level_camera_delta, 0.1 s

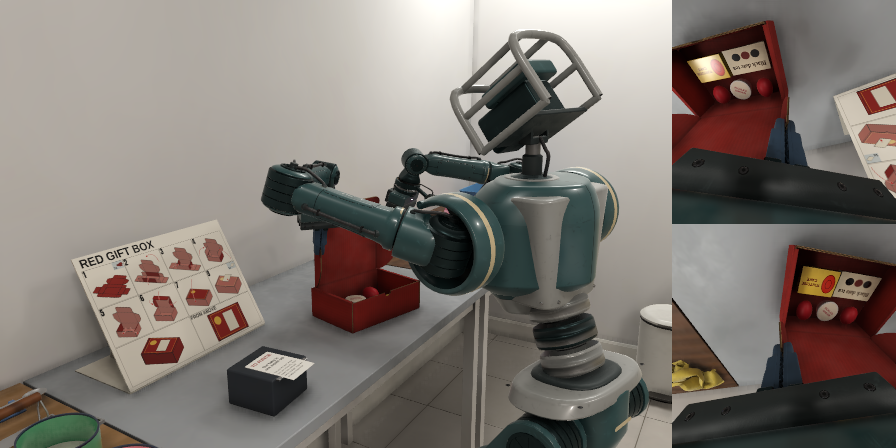R 151 411 1626, -26 95 15, -48 1 -88, 2. L -52 412 1457, -9 96 28, -96 -1 -27, 2. Base. Camera 1390, -1 23 97, 100 2 0

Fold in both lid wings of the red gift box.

R493501487501528501498 L513501504502472501498
